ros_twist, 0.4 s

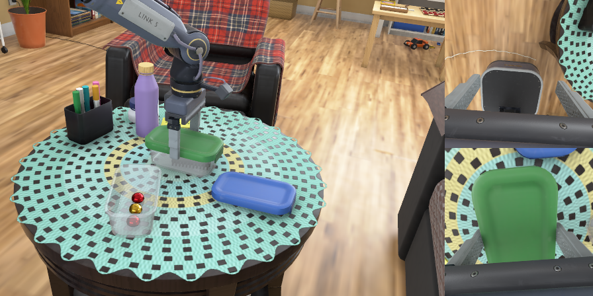R 558 -518 62, 0 0 -100, -100 -1 0, 97. L 445 -25 279, 0 0 -100, 0 -100 0, 110. Camera -182 -844 522, 82 26 -50, 34 -94 7

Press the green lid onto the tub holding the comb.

right_twist: {linear: {x: 0.001, y: -0.002, z: 0.024}, angular: {x: 0.00, y: -0.01, z: 0.00}}
right_gripper: {position: 0.110}
left_twist: {linear: {x: 0.001, y: -0.002, z: 0.000}, angular: {x: 0.00, y: 0.00, z: 0.00}}
left_gripper: {position: 0.110}
